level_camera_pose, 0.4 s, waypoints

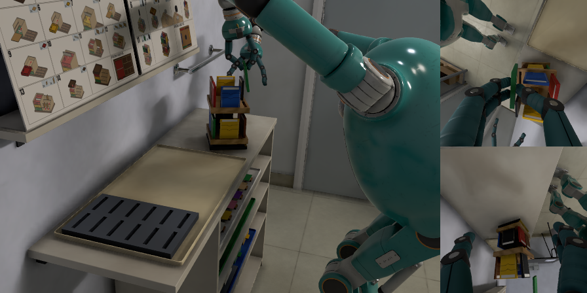R 116 438 1672, -16 82 -54, 95 -1 -30, 126, tips 0 -75 146, 12 74 147, -12 74 147. L 85 308 1350, 26 96 8, -97 26 -3, 3, tips 0 10 145, 12 -10 147, -12 -10 147. Base. Camera 611, 1 40 92, 100 -3 0
R529609668484582446595499470126t500500500i500500500m500500500 L521577588526596508403526497003t500500500i500500500m500500500 B500500500

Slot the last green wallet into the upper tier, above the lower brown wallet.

R529609668483582446595499470126 L524590600507600501401508489000t500485493i500511495m500511495
